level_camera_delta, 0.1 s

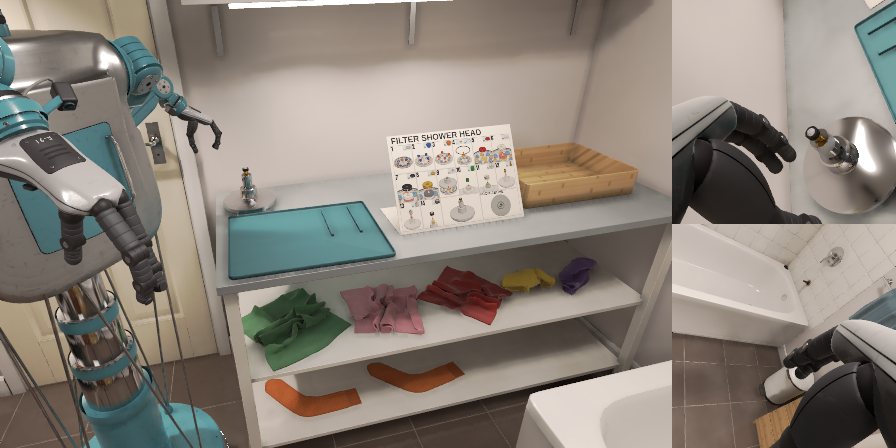R -228 236 363, 0 100 0, 88 0 -48, 96, tips 15 -12 123, 21 106 124, 4 106 125. L -428 434 1361, 0 100 0, -80 0 -59, 50, tips 15 -15 125, 24 -79 125, 6 -80 125. Base. Camera 1465, -1 47 88, 100 3 0

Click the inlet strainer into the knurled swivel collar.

done
